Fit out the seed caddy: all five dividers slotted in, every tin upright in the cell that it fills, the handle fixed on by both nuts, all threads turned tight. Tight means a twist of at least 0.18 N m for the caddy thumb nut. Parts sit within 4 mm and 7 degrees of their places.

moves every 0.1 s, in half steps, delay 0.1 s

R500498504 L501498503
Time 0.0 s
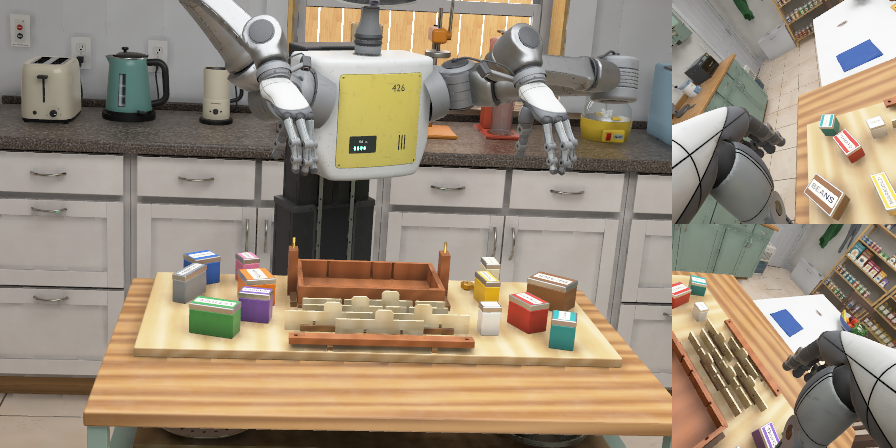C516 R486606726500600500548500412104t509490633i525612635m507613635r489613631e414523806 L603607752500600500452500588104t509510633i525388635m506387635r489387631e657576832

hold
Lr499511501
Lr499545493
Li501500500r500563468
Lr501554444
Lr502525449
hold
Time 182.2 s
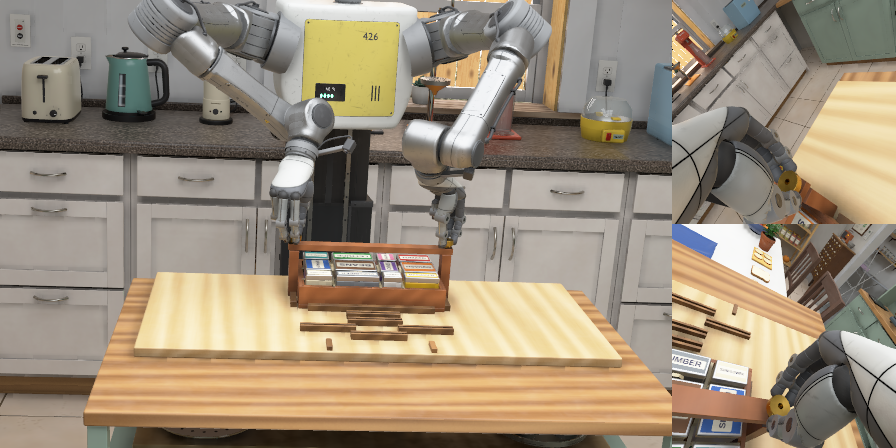C516 R488646739501600501459501409018t516532634i526566635m507566635r489547560e423549756 L562646745500600500448500415018t516468634i526433635m507434635r488454560e590546775

R503496503499526502500i500501500m500501500 L501498503500526500500i500499500
Rt500500499i500501500 Li500499500m500499500
R504498502i500501500m500501500 Lt500501500m500499500
Rt500497500i500504500m500504500 Lt500502500i500498500m500497500
R504498502500498500500 L498498504498496499500t500503500i500498500
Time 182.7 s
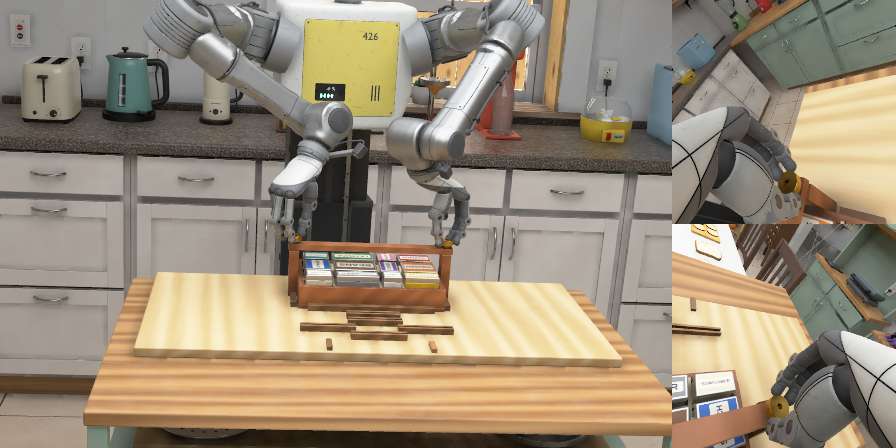C516 R488646740500600500437500422022t515530634i526569636m507568635r489547560e429550754 L562646745500600500427500431022t515469634i526431635m507432635r488454560e587543775

R501498503500476500500m500503500r500499501 L500498504498476499500t500501500r500501501
R501498503500450500500t500500501m500502500r500498505e466494511 L501498503500450500500i500498500m500498500r500502505
R499500502500420500500t500501500r500499506e440486521 L502498501500420500500m500498500r500501507
R502498501500398500500m500501500r500499506 L501500503500398500500r501500507
R500498504501386498500r500499506e400484544 L503498503499386502500r501501506
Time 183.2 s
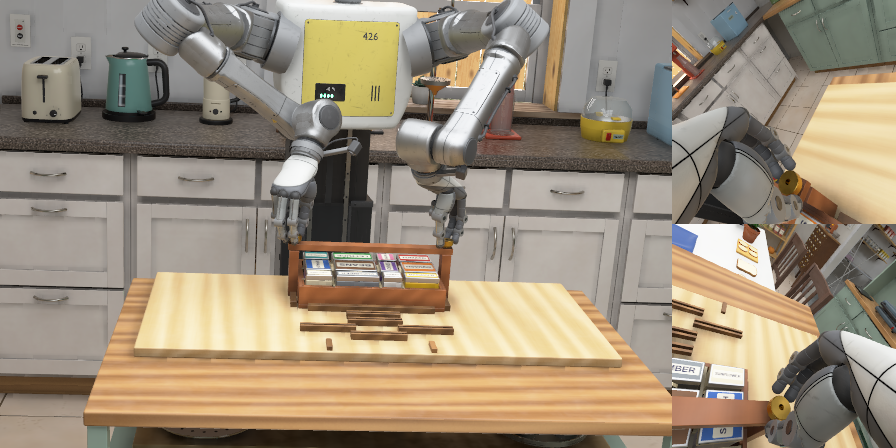C516 R488646739499600500465500406028t515528634i526572636m507572635r489545564e423548756 L562646745501600500454500411027t515471634i526428635m507428635r488456564e591547775

R500498504499384497500e402480550 L503498503499384502500i500499500
R500498504499382497500 L503498503499384502500r500501503e581514531
R497498505501382498500e425490547 L503500503501384503500
R498498504501384498500 L504498502499384502500
R499498502502382496500 L503498503499382502500
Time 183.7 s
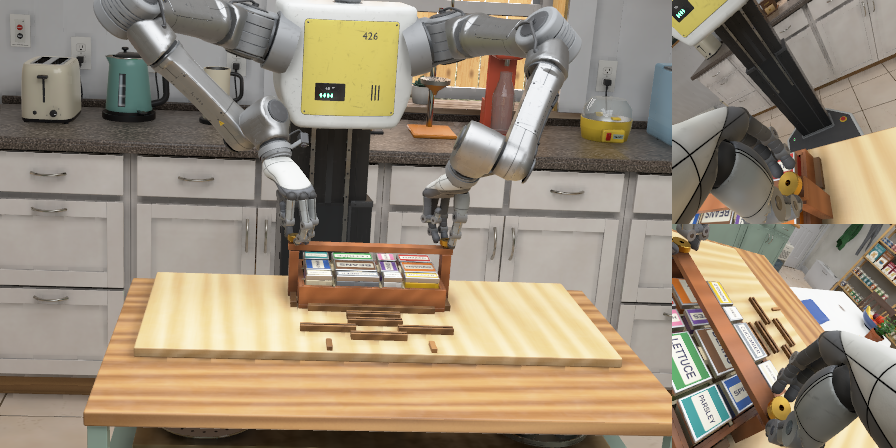C516 R488646739499600500563501422028t515528634i526572636m507573635r489544570e401544767 L562646745501600500552500415028t515471634i526427635m507427635r489456571e610551782

R502496501502384496500r501500501 L503496503498384504500
R502494501501384498500e564466470 L503498503498384504500e574480559
R502496501501384498500e570492462 L503498503497384503500
R498498504502382501500e560528460 L501498503497384501500
R498498504502384501500e552558460 L498496504497384501500
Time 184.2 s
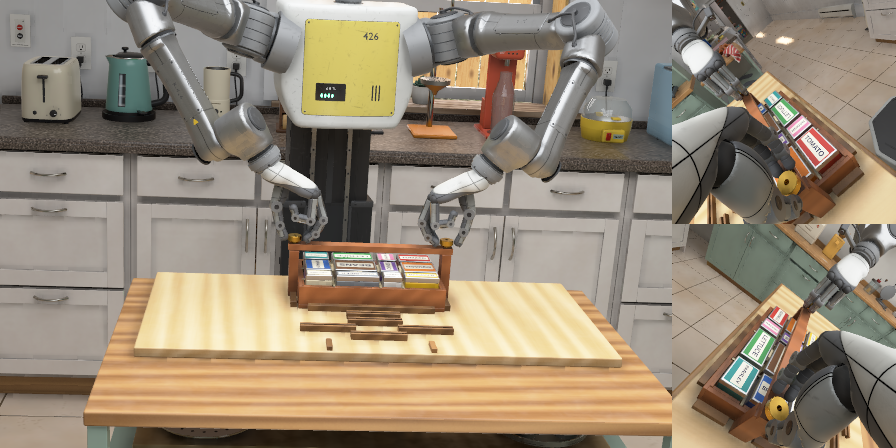C516 R488646739500600499600500505028t515528634i526572636m507573635r490544571e409536765 L562646745501600501600499493028t515471634i526427635m507427635r489456571e630546796

R495500502501384503500t500501500e563560459 L497496503497384501500
R496502500501384503500 L497496503497384501500
R500500500501384503500 L497494501497384501500e466472478
R501498503501384503500 L501496503497384501500e480514477
R503496503501382503500t500501500i500498500m500498500 L503500508499384497500t500499500m500501500e488552473
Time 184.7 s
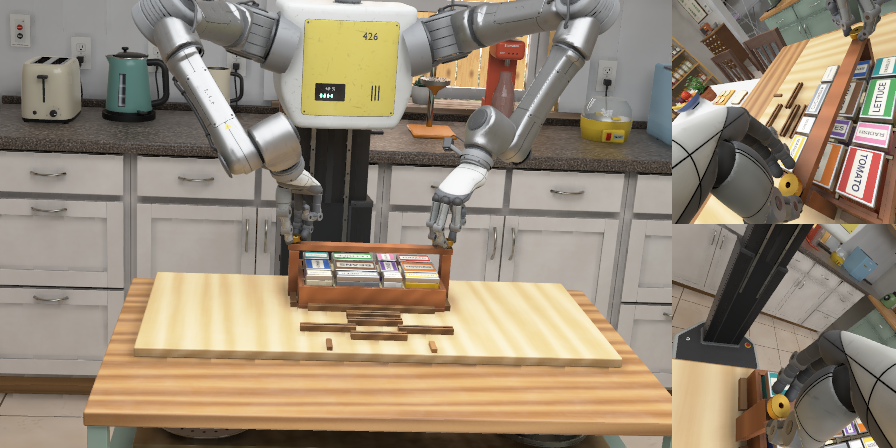C516 R488646739501600499537500593028t515528634i526572636m507573635r490544571e426546755 L561646744499600501548500588030t515473634i526427635m507427635r489456571e629534798

R503498503500384504500t501504500i500494500m500495500 L502502510500384496500i500504500m500504500
R502498501500386504500m500495500 L500500509500386496500t500499500
R499498502499402502500t501504500m500495500 L497498505499404497500m500505500
R499498502499426502500t501503500i499499499m500499500 L496496505499428497500i500504500m500504500e441510460
R499498502499478502500i499496499m500498499 L496496505500480496500t500496499i499500500m500501500
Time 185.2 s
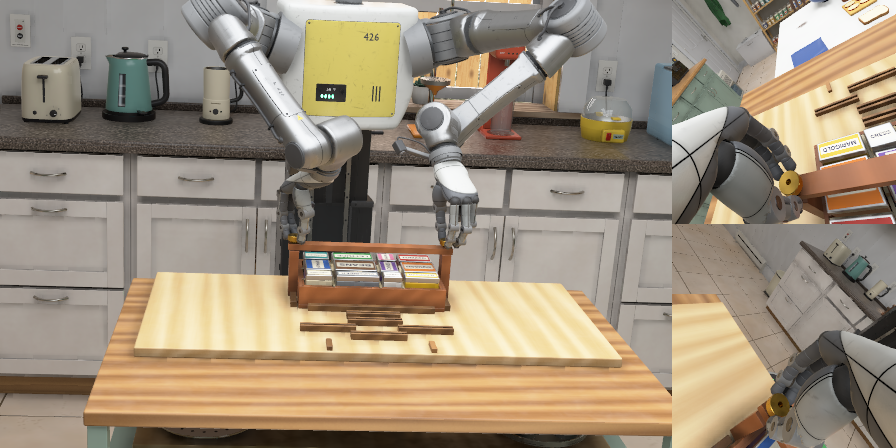C516 R488646739501600500442500582021t515532634i526569636m507568636r490544571e447544752 L562646745498600500452499588025t515472634i526431635m507431635r489456571e620544789

R499498502501532503500t501509498i499492498m500495498r500500498 L497496503500534496500t501490498i499503499m500502499r500500498
R499498502500578500500t501515495i498489497m499492496r499500497e463522498 L499498502499576497500t501484496i499506498m500505497r500500497e552494535
R499498502500602500500t501517494i498489497m499491496 L499498502500602500500t501482495i499508498m500508497r500500497
R499498502500614500500t501518494i498489497m499490496r500500497 L499496502499614502500t501483495m500507497r500500497
R499498502500618500500t501517495m500491497r500500497 L499496502499618502500t501483495i499508498r500500497
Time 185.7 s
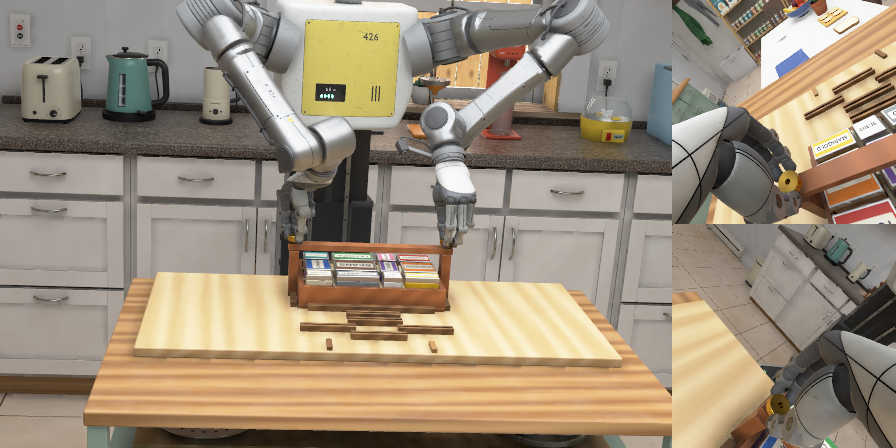C516 R488646739500600500462500592018t516533634i526568636m507567635r489544569e442546752 L562646745500600500473500596019t516468634i525432635m507433634r489456569e625542793

R499496502501616498500t501518495r500500497e407504521 L498496504499618502500t501483495r500500497
R499496502499614497500t501518495r500500497 L498496504499618502500t501483495r500500497
R499498502499616497500t501518494r500501497 L497496503499616502500t501483495r500499497
R498498504499616497500t501516495i498491497m500493497r500501497 L497496503501616503500t501483495r500499497
R498496504499614497500t501515496m500494498r500501497 L497498503502614501500t501483495r500499497e452500456
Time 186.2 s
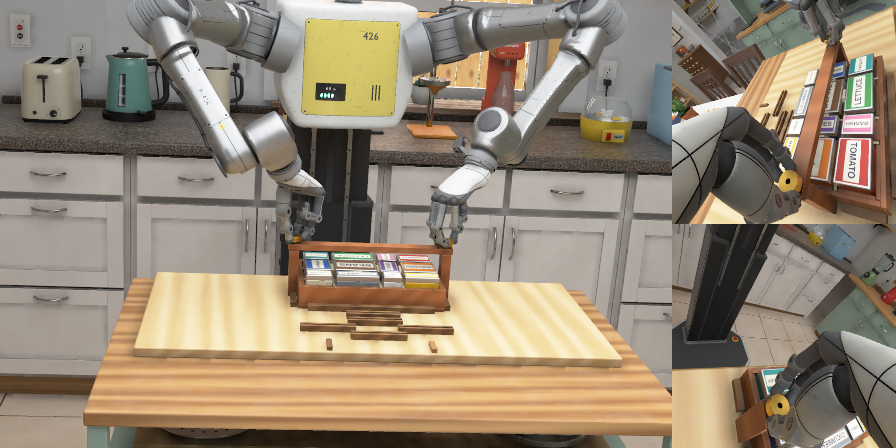C516 R488646739499600500569501573017t516533634i527566636m507566635r489544564e417546758 L562646745501600499577500564018t516467634i525432635m507434634r489456564e634539802

R499496502499614497500t501514496i498493498 L497496503502614501500t501483495r500499498e452524451
R501498503499614497500t501514496m499495498r500501498 L497496505502616501500t501483495e458552452
R503496503498616499500t501513496 L499498506503616499500t501483495r500498499
R503496503498614499500t501513496i499494498r500501499 L500498504503614499500t501483495
R504496502498614499500t501514496m500496498e519484491 L500498504503614499500t501483495e417544442
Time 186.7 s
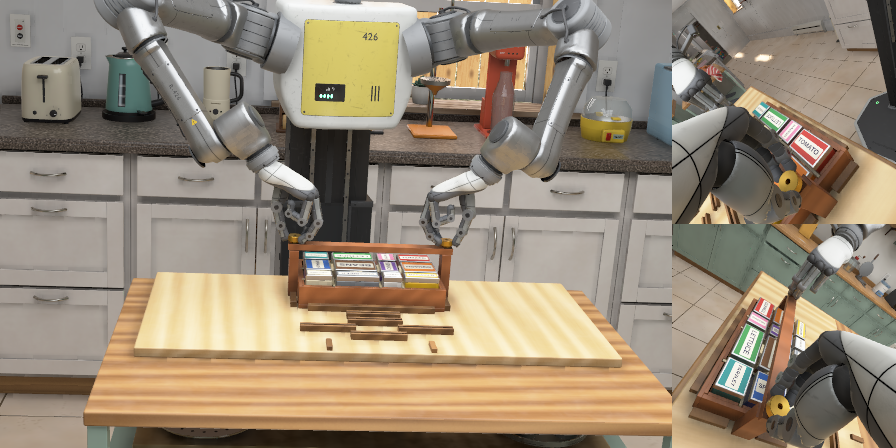C516 R488646739500600501597500477018t515532634i526566636m506566635r489546560e403538767 L562646745500600499594500465018t516467634i525432635m507434634r489454561e623545791

R504496502497616501500t501516496i499494498e511524485 L499498506503616499500t501484495i499509497
R503498503497614503500t501519494i499494498m500496498e511562476 L500498504501616498500t501484495
R502498505498614504500t501521494m500495498 L500498504501614498500t501483495
R503498503499614502500t501520494i498493498 L502498505501614498500t501483495
R505498503498614504500t501519494i498491497e594526449 L502498505499616497500t501483495m500506498
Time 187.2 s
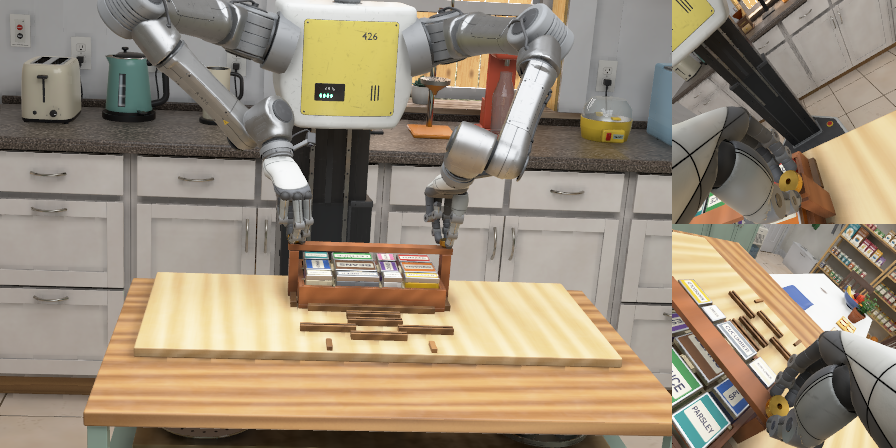C516 R488646739501600501529501404017t516532634i527566636m507565635r489546560e407544764 L561646745499600500518500402018t516467634i526432635m507434634r489453560e602550778

R505498503498612504500t501515496i498493498m500495498 L502498505499614497500t500487496i499507498m500505498
R505496503498596504500t500506498i500497499m500498499e593514466 L503496503499596497500t500495499i500502500m500502500
R505496503498576504500t500499500i500501500m500501500 L503498503501574498500t500501500i500499500m500499500
R506496501498544504500 L501498503501542498500
Ri500501500m500501500 Li500499500
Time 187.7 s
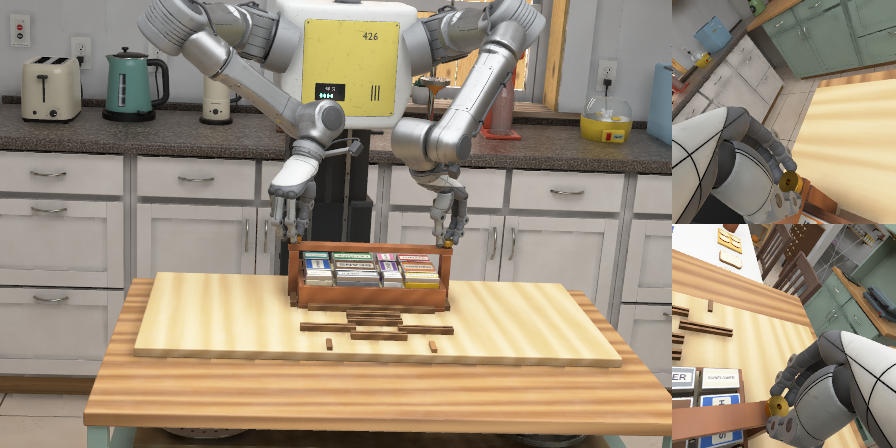C516 R487646739501600500443500418019t515531634i527567636m507566635r489546560e427549754 L562646745500600500433500426020t515469634i526432635m507434635r489453560e587543775

R504498502t500500499i500501500m500501500 L501498503500502500500t500500499i500499500m500499500
Rt500498500i500503500m500502500 Lt500502500i500497500m500497500
R504498502500500500500t499496500i500504500m500504500 Lt500502500
Li500498500m500498499
R501498503500498500500t500499500i500503500m500503500r500498504 L501498503498496499500m500498500r500502503
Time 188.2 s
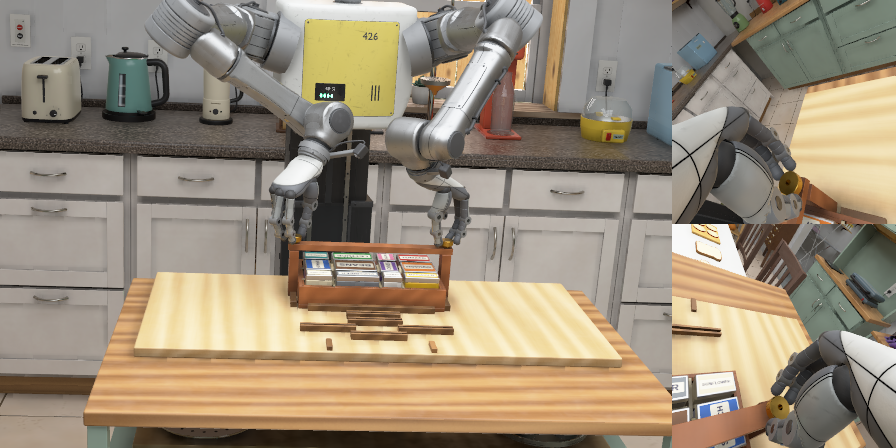C516 R488646739500600500437500422025t515529634i527570636m507569635r489546560e430550754 L562646745500600500428500431025t515471634i526429635m507430635r489453560e586542775

R499500502500476500500t500501500i499502500r500497507 L501498503498476499500m500498500r500501505
R499500502500450500500m500501500r500498508 L501498503500450500500i500499500m500498501r500501506
R501500503500424500500r500499506e445488519 L501500503500422500500r500501506
R501498503501406498500r500500504 L501500503499400502500r500501505
R500496504501396498500r500500503e412484539 L501498503499390502500r500502504e560536514
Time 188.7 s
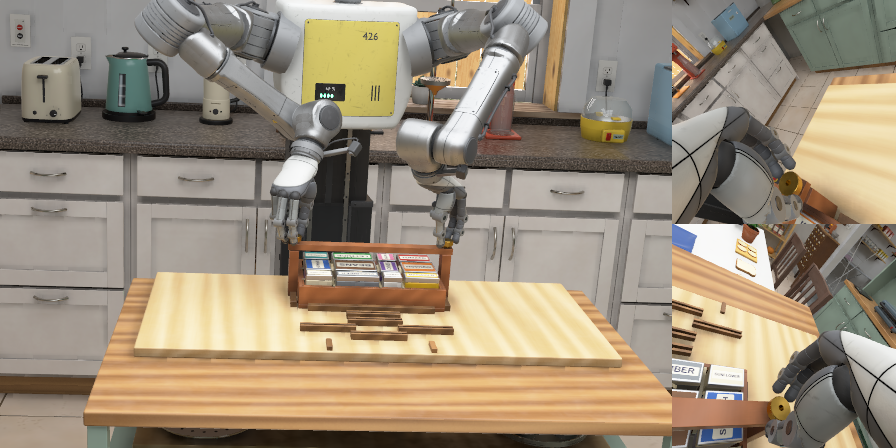C516 R488646739499600500464500407029t515528634i526573636m507573635r489544568e423549756 L562646745501600500454501411028t515471634i526427635m507428635r489455567e590546775

R500498504501394498500 L501498503499386502500
R500498504499394497500e422484545 L503498503499388502500
R498498504501394498500e429488544 L503498503499386502500r500500501
R498496504501392498500 L503498503501386503500e587498545
R501498503501392498500 L503498503498386504500
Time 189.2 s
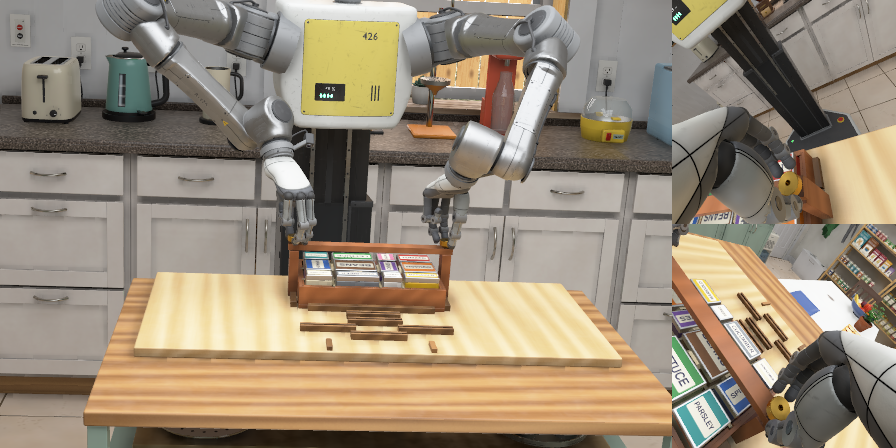C516 R488646739499600500554501416029t515528634i526573636m507573635r489544571e403544766 L562646745501600500550499414028t515471634i526427635m507427635r489457571e609551782

R501498503501394498500 L503498503498386504500
R502496501501394498500 L503498503498386504500
R502496501501394498500 L503496503499388502500
R502496501501394498500e560500466 L501496503497388501500
R501496503503392499500e550534464 L499496502497386501500
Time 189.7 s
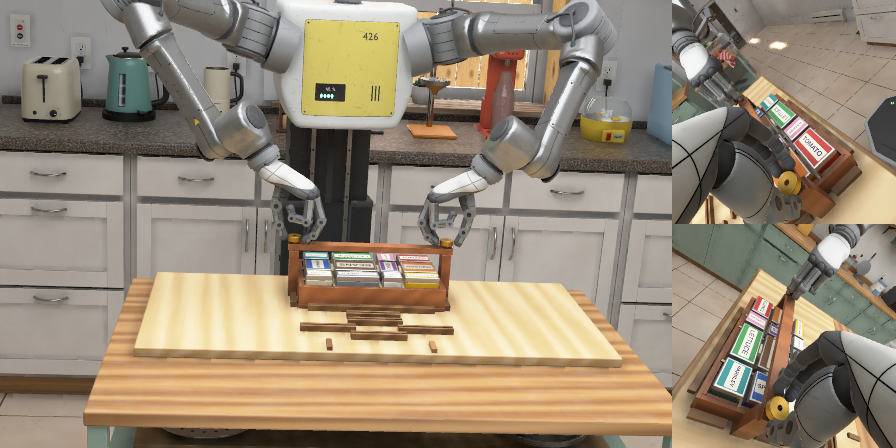C516 R488646739500600499600500495029t515528634i526573636m507573635r489544571e406536766 L562646745501600501600499498028t515471634i526427635m507427635r489457571e630546796

R497500503502394501500e541560464 L497496503497386501500
R495500502501394503500t500502500e553558463 L497496503497386501500
R495500502501394503500 L497496503497386501500e474472486
R499500502501394503500t500501500 L498496504497388501500e484510482
R504498502501394503500 L504500506498388499500t500499500e495552478
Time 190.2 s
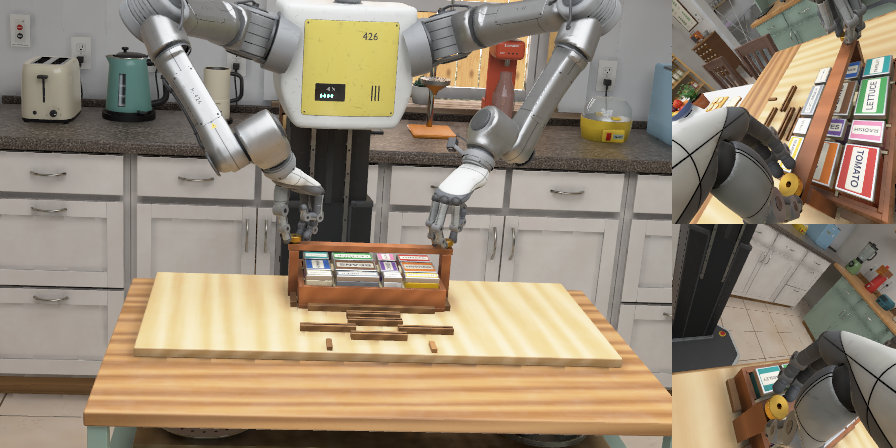C516 R488646739501600499562500579028t515529634i526573636m507573635r489544571e419545758 L561646744499600501554500584029t515472634i526427635m507427635r489457571e630535799

R505498503501394503500 L505500509499388497500e483562466
R503498503501394503500t500501500i500498500m500499500 L501500507502386496500t500499500i500501500m500501500e447546447
R499498502501394503500t501505500i500494500m500495500 L497498505500388496500t500501500i500504500m500505500
R497498503501394503500 L493498506500390496500t500501500e412518437
R499496502499408502500t501505500i500495500m500495500 L495496506500404496500i500505500m500505500e424514450
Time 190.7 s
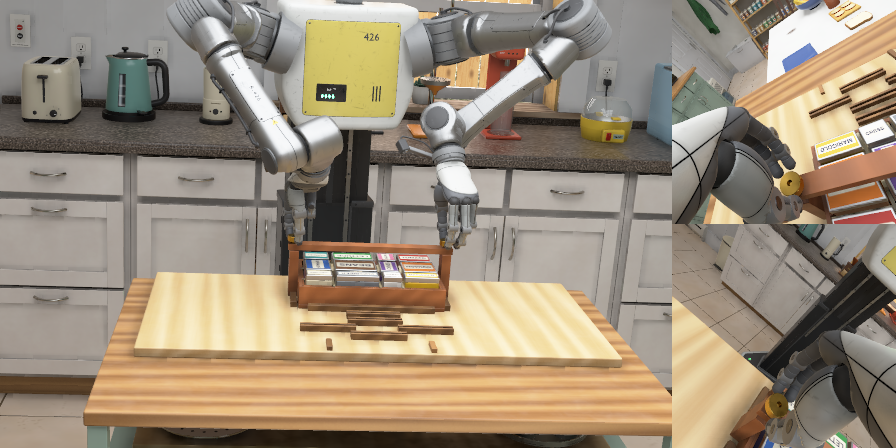C516 R488646739501600500472500596025t515530634i526571636m507571635r489544571e441546752 L562646745498600500457499590027t515472634i526428635m507429635r489457571e622545790

R501496503498430504500t500502499i500497499m500499499 L496494505500428496500t500498500i499500500m500501500e442512464
R501496503498480504500t501509497i499494498m500496498r500500498 L498496504499480497500t501491498i499502499m500503498r500500499
R501498503499532502500t501516495i498492497m500493497r500500497 L499498502499532497500t501485496i499505498m500505497r500500497
R501498503500572500500t501518495i498491497m500492497r500500497 L499498502501576498500t501482495i499508498m500508497e548488529
R501498503500594500500t501517495i498490497m499491497r500500497 L499496502500600500500t501484496r500500497e565484545
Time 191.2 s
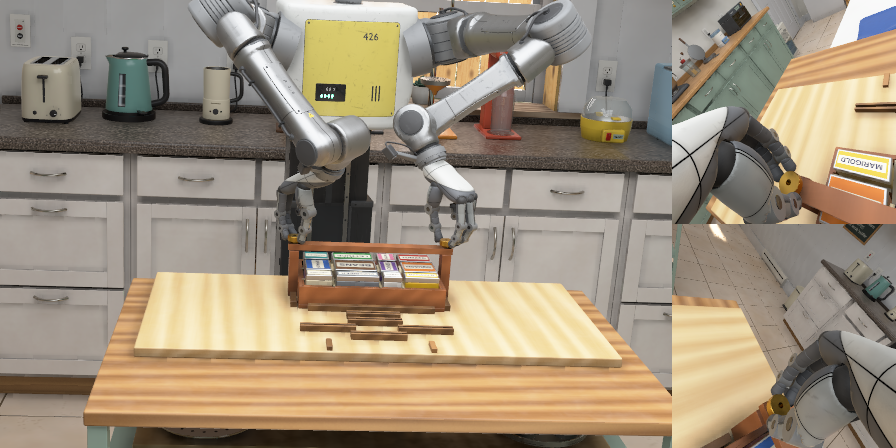C516 R488646739500600500435500576019t516533634i526568636m507568635r489544570e448544752 L562646745499600500422500563020t515469634i525432635m507433635r489457571e614547785

R501496503500604500500t501517495r500500497 L499496502499612502500t501484496i499507498r500500497
R500496504501604498500t501517495r500500497e422512510 L499496502499616502500t501484495i499507498r500500497e577488562
R500498504499604497500t501517495m500493497r500501497 L499496502497616501500t501484495m499507497r500500497
R501498503499604497500t501518494r500501497 L498496504497614501500t501484495r500499497e550484549
R501496503501604498500t501518494r500501497 L498496504499614502500t501484495r500499497
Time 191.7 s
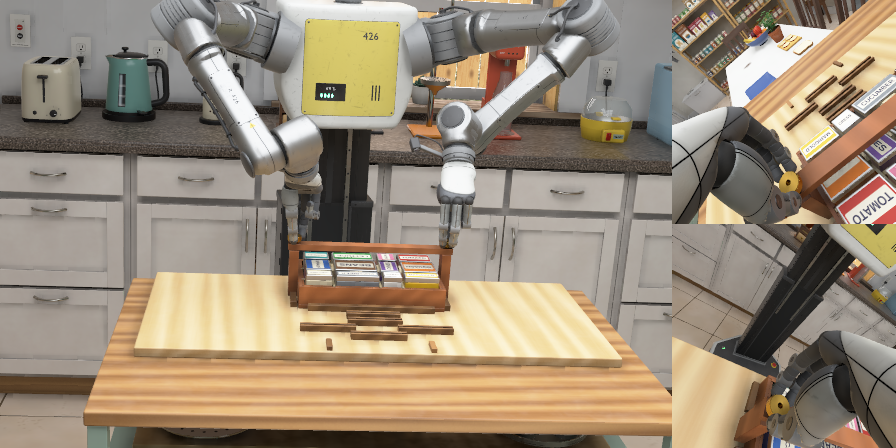C516 R488646739499600500525500597017t516534634i526567635m506567635r489544565e430547754 L562646745501600500512499599018t516468634i525433635m507434635r489456565e631543798

R499496502501604498500t501518494r500501497 L499498502501616503500t501484495r500499497
R501498503499604497500t501518494 L499496502501616503500t501484495
R501496503499606497500t501518494r500501498 L498496504499614502500t501484496r500499498
R501496503498606499500t501518494r500501499 L498496504500612500500t501484496e449502452
R501496503498604499500t501519494 L498496504502614501500t501484496r500498499e455532450
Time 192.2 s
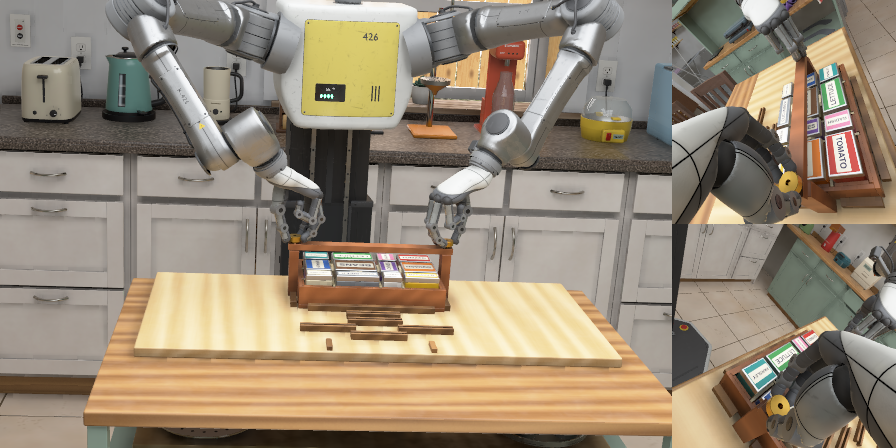C516 R488646739499600501593500536017t516533634i526567635m507566635r489546561e408544763 L562646745500600499591500541018t516468634i525433635m506434634r489455561e631538800

R504496502498604499500t501519494 L498498504502614501500t501483495e455556449
R504496502498604499500t501519494 L500498504503612499500t501483495e447560447
R504496502496604498500t501519494i499493498m500495498e518478495 L500498504501612498500t500483495
R504496500496604498500t501519494e511512490 L500498504501614498500t500483495
R504496502497604501500t501519494e503552484 L498498504501614498500t500484495
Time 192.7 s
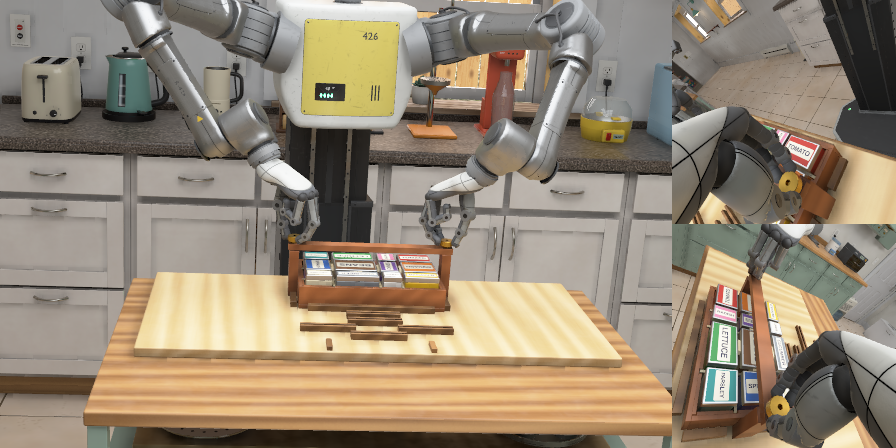C516 R488646739501600501583500445018t515532634i525566635m507566634r489546560e405536767 L562646745500600499583500444018t516468634i525433635m506434634r489453560e619547787

R502496501498604504500t501519494e519564473 L500498504501612498500t500484495
R503498503498604504500t501520494 L501498503501612498500t500484495e416520461
R505498503499604502500t501519494 L503498503501612498500t500484495i499508497m501506498
R506496501499606502500t501519494e596518454 L503498503499612497500t499490497i499506498m501503499
R504496500498602504500t501519494i498492497 L503498503499610497500t499490497
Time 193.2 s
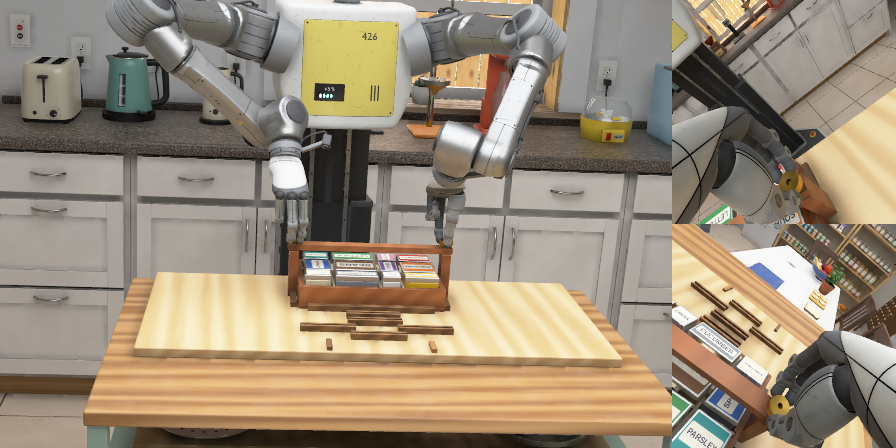C516 R488646739501600501513501401017t516533634i526567636m507567635r489546560e412547761 L561646745499600500505500400017t516467634i525432635m506435634r489453560e598550777

R504496500498590504500t501519494 L501498503499596497500t499489497
R504496500498570504500t501519494e565514479 L501498503499574497500t499487496i499507498m500505498
R504496502498542504500t501519494 L501498503501544498500t499485495m500506497
R504496500499518502500t501519494 L503498503501518498500t499484495i499508498m500505498
Rt501519494 Lt499484495
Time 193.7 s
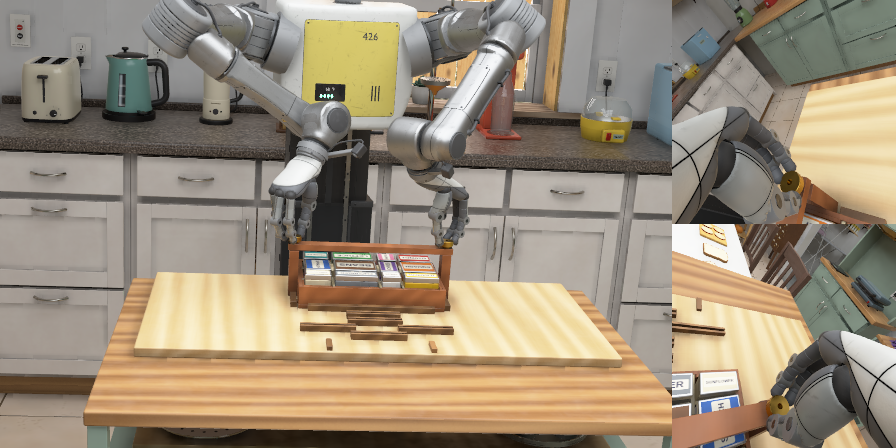C516 R488646740500600500438500421018t516533634i526567635m507567635r489546560e429550754 L562646745500600500429500430017t516468634i525432635m506436634r489453560e588544775

Rt501519494 Lt499484495i499509497
Rt500515495i499494498m500495498 Lt499487496i499507498m500503499
Rt500506498i500498499m500498499 Lt500495499i500503500m500501500
Rt500499500i500501500m500501500 Lt500501500i500499500m500499500
hold
Ri499501500m500501500 Li500499500m500498500
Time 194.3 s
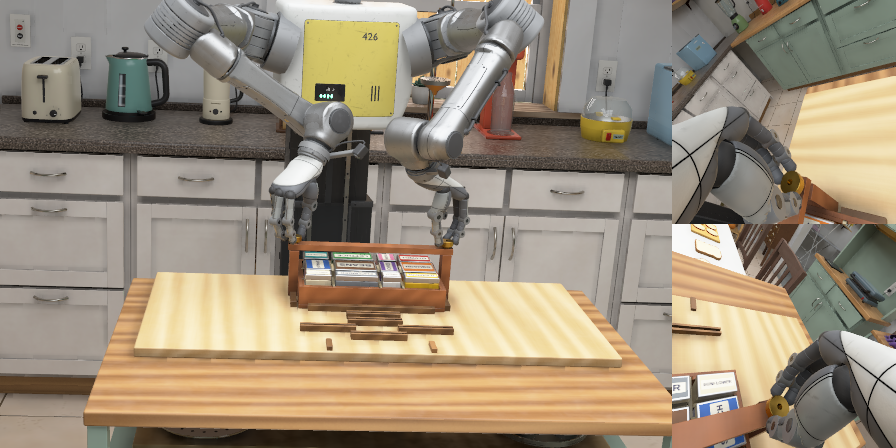C516 R488646740500600500437500422020t515531634i526567635m507568635r489546560e429550754 L562646745501600500427501431019t515469634i525431636m506436635r489453560e587543775

Rt500500499i500501500m500501500 Lt500500499i500499500
Rt500498500i500503500m500503500 Lt500502500i500497500m500497500
R501498503t499496500i500504500m500504500 Lt500502500m500497500
Lt500502500
Rt500499500i500503500m500502500r500499503 Lt500501500i500499500m500496500r500501503
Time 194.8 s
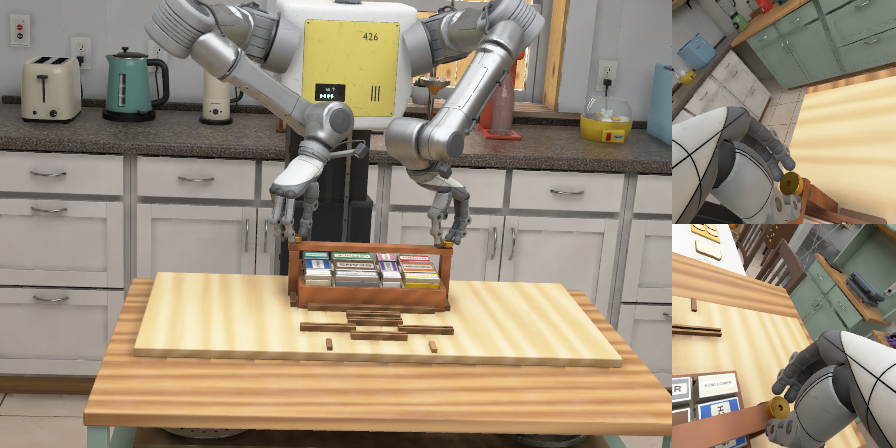C516 R488646739500600500437500422027t515528634i526571635m507572635r489546560e429550754 L562646745500600500428501431025t515471634i525428635m506431635r489453560e587543775

R501498503500496500500m500501500r500498506 L499498502500496500500i500499500m500496500r500501505
R501498503500478500500m500501500r500497507 L499498502500476500500r500501506
R501500503500454500500r500498507e472492509 L501498503500450500500r500501506
R501500503500428500500 L501498503499420502500i500499500m501499500r500501505
R501498503500410500500r500500503e424486527 L501500503499400502500r500502504
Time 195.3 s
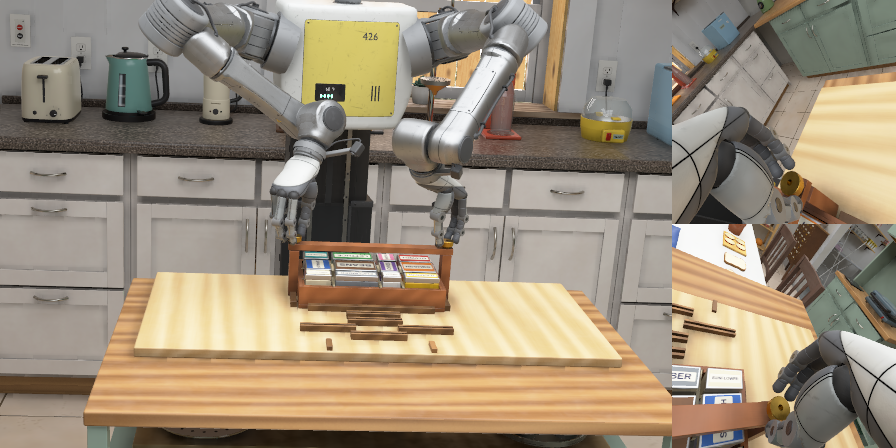C516 R488646739500600500456500410030t515528634i526574635m507573635r489543569e426549755 L562646745501600500447501415029t515472634i525427635m506427635r489455568e589545775

R500498504501402498500 L504500502500390500500t500500501m500499501
R498498504499400497500r500500501e415484542 L504498502500388500500e566524519
R498498504499412497500 L502498501499402502500r500500501
R500496504501430498500 L501498503499424502500
R500498504501458498500 L503498503499456502500
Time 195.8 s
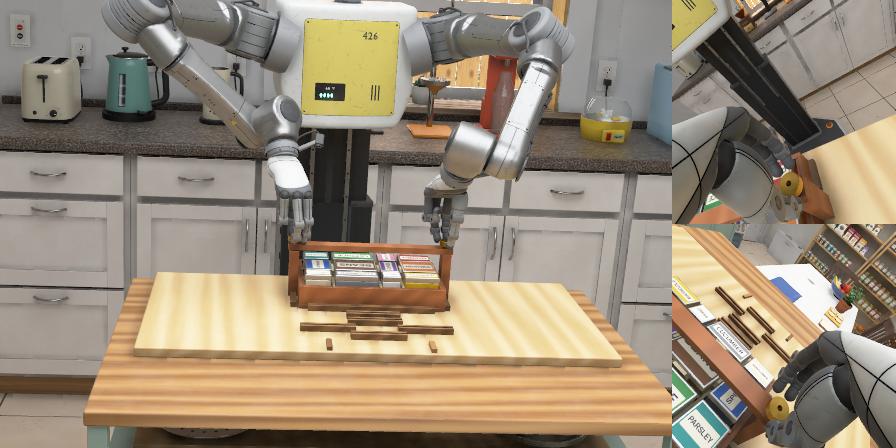C516 R488646739499600500535500406030t515528634i526574635m507573635r489543571e407545763 L562646745501600500535500406030t515472634i525426635m506426636r489456571e604551779

L503498503
L502498501499498502500
Rt500501500i500499500m500499500 Lt500498500i500501500m500502500
Rt501504500i500496500m500496500 Lt501494500i500504500m500505500
Rm500495500 Lm500506500
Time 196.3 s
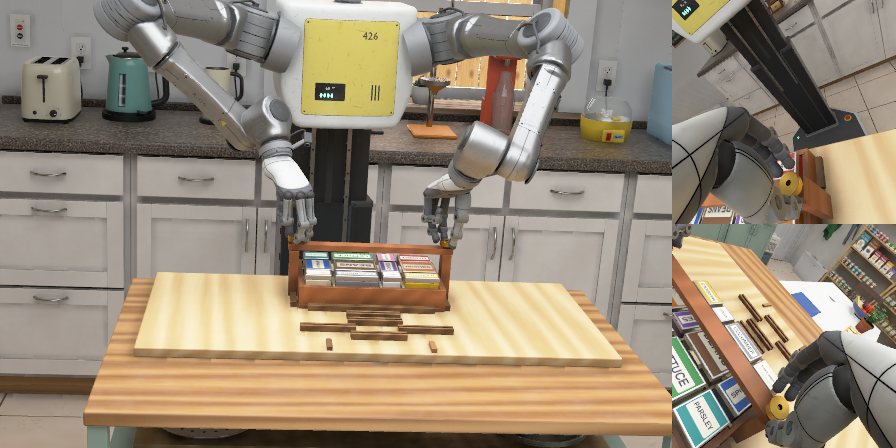C516 R488646739500600500547500412029t515528634i526573635m507573635r489543571e403545766 L562646745500600500547500412028t515471634i525427635m506427636r489456571e609552781

Rt501504500i500495500m500495500 Lt501495500i500504500m500506500
Rt500499500i500495500m500495500 Lt500500499i500504500m500506499
Ri500495500m500495500 Li500504500m500501499
Ri500495500m499500500 Li500505500
Rt501512497i499495498m499495497 Lt501492498i500502499m500504498
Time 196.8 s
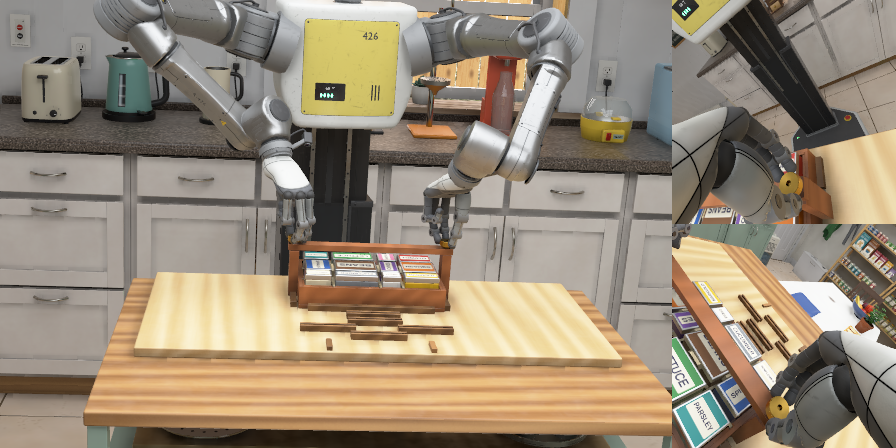C516 R488646739500600500547500411021t515529634i526567636m507567636r489543571e403545766 L562646745500600500547500411021t515470634i525432636m506433635r489456571e609552781

Rt503526492i497490496m499489495r500501497 Lt502478494i499507497m500510496r500500497
Rt503529490i497488495m500487494r500500497 Lt503472491i498511496m500514495
Rt502524492m500489496r500500497 Lt503474491r500500497
Rt502525491i498487495m500488495r500500497 L500498504t502475491r500500497
Rt502524492i498488496r500500497 Lt502475491i498511496r500500497
R501498503500512500500t502524492r500500497 L500498504500510500500t502474491r500500497
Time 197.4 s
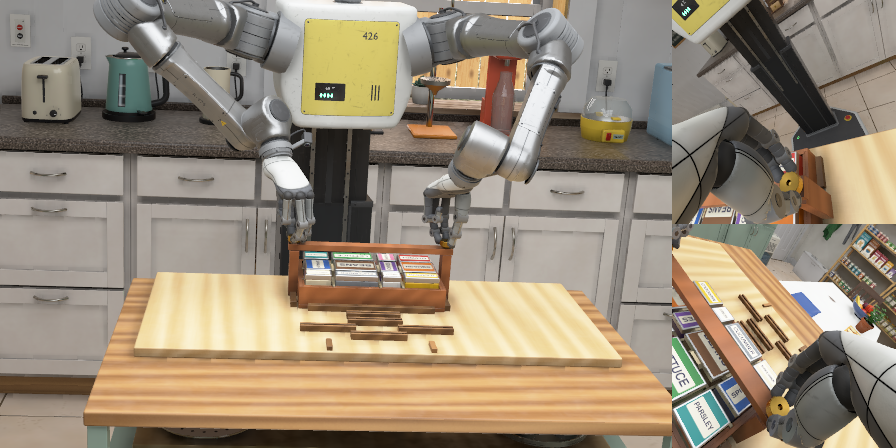C516 R488646739500600500547500412017t516533634i526566635m507566635r489543567e403545766 L562646745500600500547500412017t516467634i525433635m507434635r489456568e609552781

R501498503500526500500t502524492r500501497 L500498504500522500500t503471489i498513495m499514494r500500497
R501498503499540502500t502524492m499489495r500501497e532506479 L503498503500534500500t504467487i498514495m499515493r500499497
R501498503499550502500t502528490i498487495m498487494r500501497 L503498503500540500500t504464485i498516494m499516492r500499497
R501498503499554502500t503531487i497485494m498485493r500501498e550506472 L503498503500544500500t504465485i498517494r500499497
R501498503500556500500t503534485i497484493m499483492r500501498 L505498504498546499500t504465485r500499498
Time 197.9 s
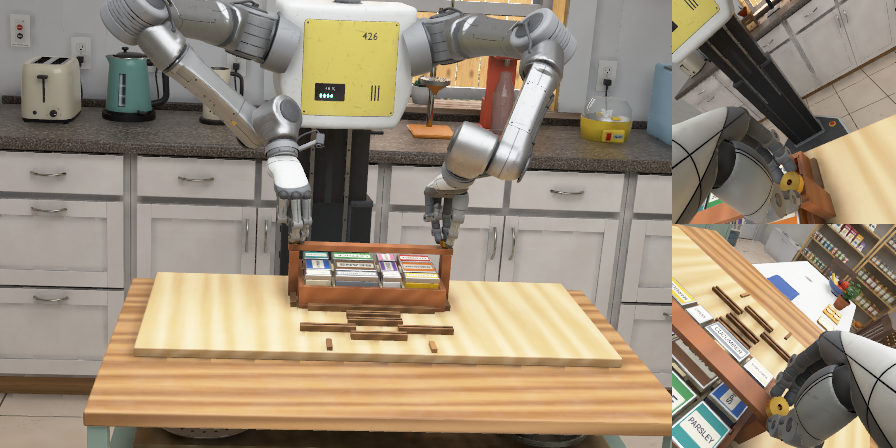C516 R488646739500600500522500403017t516532634i526565635m507566635r489544562e408546763 L561646744499600500527501404016t516467634i526433635m507435635r489455563e605552779

R503498503499556502500t503534486m500485493r500502499 L505498504499548497500t504466485
R503498503499556502500t503534486e556508475 L505498504499548497500t504466485i496517493r500498499
R504498502499548502500t503534486i495484494 L505498504501542498500t504466485
R501498503499538502500t503534485m499484492 L506498505500532500500t504466485i496518493
R499498502500524500500t503534486i495486495m499483492 L505498504500520500500t504466485
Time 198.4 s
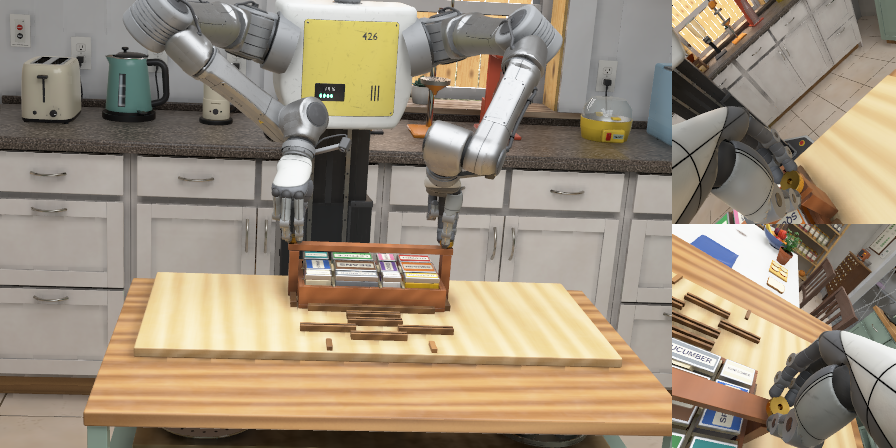C516 R488646739500600500476500403016t516533634i527564634m506566635r489547560e420548757 L561646745500600500488500401016t516466634i526433635m506435635r489453560e597551777

Rt503533485 Lt504466485
Rt503533486i496485494 Lt504466485
Rt503533485 L505498504499502497500t504466485
Rt502527490i498487495m500487494 Lt503472489i498514495m500512494
Rt500511497i499495498m500495498 Lt501489497i499505498m500505498
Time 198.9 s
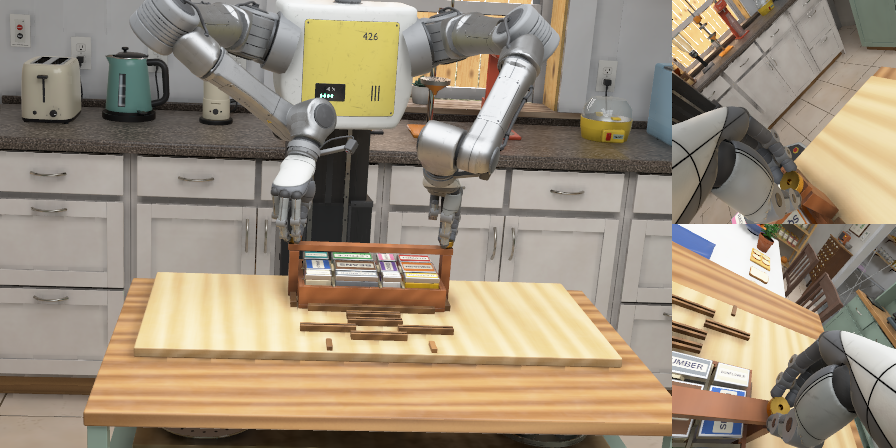C516 R488646739500600500466500406016t516533634i525565635m506566635r489547561e422549756 L561646745500600501480500402016t516466634i525433635m506435635r489453560e596550776

Rt500499500i500501500m500501500 Lt500501500i500499500m500499500
hold
Ri499501500m500501500 Li500499500m500499500
Rt500500499i500501500m500501500 Lt500500499i500499500
Rt500498500i500502500m500503500 Lt500501499i500497500m500498499
Rt499495500i500507500m500506500r500499503 Lt499505499i500494500m500492499r500501503
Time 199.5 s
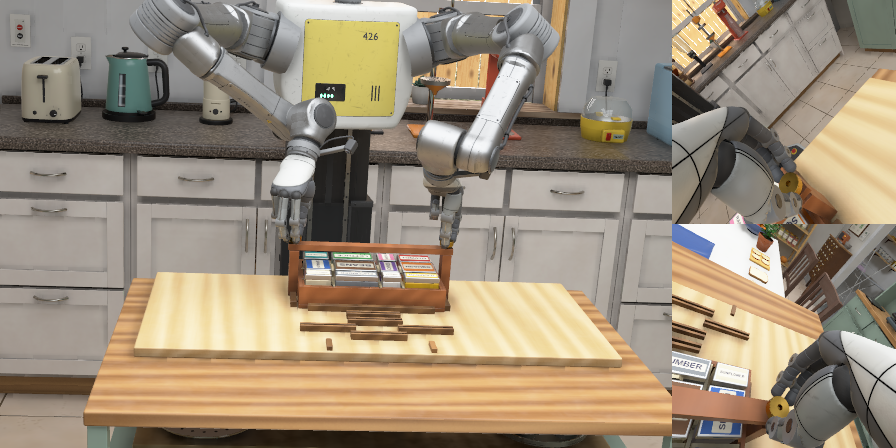C516 R488646739500600500466500406021t515531634i526568635m506568635r489547561e422549756 L562646745500600500479500402021t515469634i525431635m506433635r489453560e595550776

Rr500498506 Lt499505500m501491500r500501505
Rt500498500m501504500r500497507 Lt499503501m501494501r500501506
Rr500498507 Lt500502501i500498501m500497501r500501506
R501492503t500497500i500504500m501504500 L501494503t499504500i500495500m500496500r500501505
R501486503t499493500i500507500m500507500r500500503 L501486503t499507500i500492500m500493500r500502504
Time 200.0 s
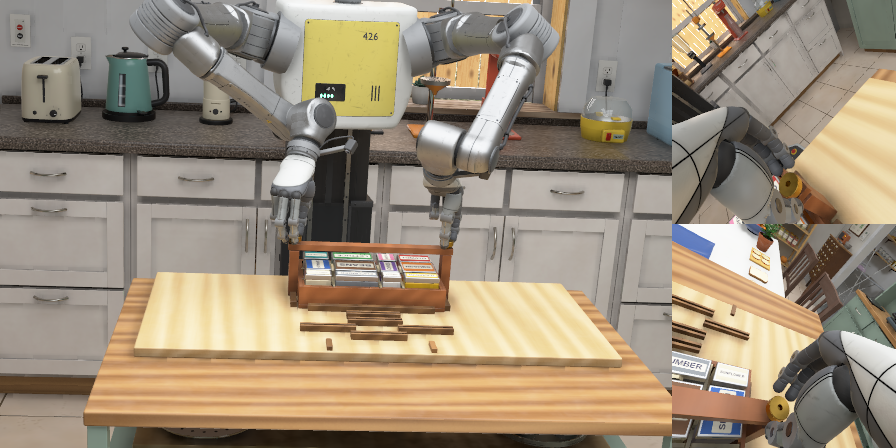C516 R488646739500600500466500406032t515527634i526574635m506574635r489544568e422549756 L562646745500600500479500402033t514475634i525425635m507424635r489454567e595550776

R501474503t498490500i500510500m500510500 L501474503t498510500i500490500m500490500r500502503
R501462503t498489500i500511500m500511500e499470506 L501462503t498511500i500489500m500489500e497476503
R496448500t498490500i500510500m500511500e492458512 L506448505t499509500i500491500m500491500
R490438498m500507500e481452518 L512436508
R477432492e470450526 L521432516
